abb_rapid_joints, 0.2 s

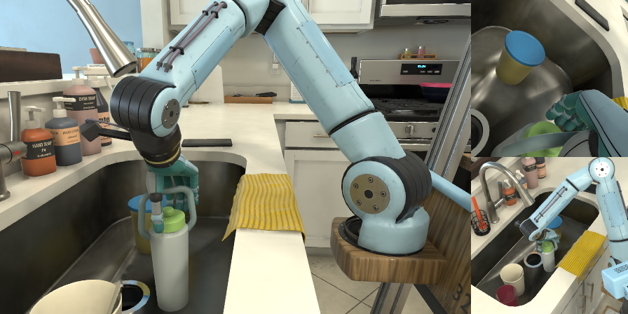R joints 43 37 81 126 -58 89 160, 646 -28 187, 0 5 -100, -3 -100 -5, 72, tips 15 3 124, 21 90 125, 4 90 125, -13 91 121, -27 91 109. Torso joints 487. Camera 477 525 452, 7 -96 -26, -100 -8 0
MoveAbsJ [42.9,37.1,80.7,125.8,-58.3,88.9,160.3], vmax, fine, tool0;
g_MoveTo 72.0;
Set_thumb [15.2,3.3,124.0];
Set_index [21.4,90.1,125.1];
Set_middle [4.1,90.4,125.0];
Set_ring [-12.5,90.7,121.5];
Set_little [-27.0,90.5,108.7];
Set_torso [487.1];

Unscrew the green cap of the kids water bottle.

MoveAbsJ [42.7,37.1,80.3,125.4,-57.6,88.9,160.9], vmax, fine, tool0;
g_MoveTo 71.8;
Set_thumb [14.9,2.8,124.1];
Set_index [21.4,89.9,125.1];
Set_middle [4.1,90.8,125.0];
Set_ring [-12.5,90.4,121.4];
Set_little [-27.4,92.4,108.6];
